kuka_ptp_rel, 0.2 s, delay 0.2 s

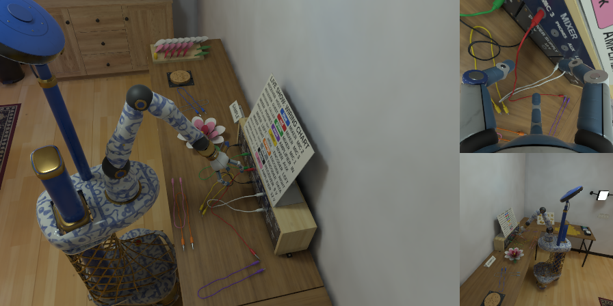R joints 0 19 -18 128 85 -4 -9, 522 -171 178, 50 -31 -81, -12 -95 28, 80, tips 0 -48 147, 42 24 146, -42 24 147. Torso joints 581. Base. Camera -64 -997 1430, 38 56 -74, 86 -52 5

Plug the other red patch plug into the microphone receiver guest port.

PTP_REL {A1 3.03, A2 2.32, A3 -1.17, A4 -2.20, A5 3.87, A6 -1.19, A7 0.02}
GRIP(80.1)
